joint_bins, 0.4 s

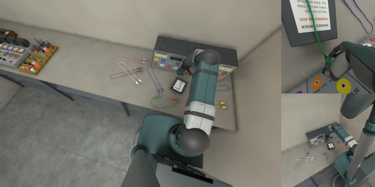R joints 2 71 73 19 -111, 693 -58 912, 41 -58 -70, -8 75 -66, 2, tips 17 34 106, 19 58 107, 6 45 63. Torso joints 850. Base. Camera -1 189 1778, 40 11 -91, 26 -96 0

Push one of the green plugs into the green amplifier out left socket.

128 140 113 132 126 0 128 128 128 128 129 128 128 128 128 128 128 128 128
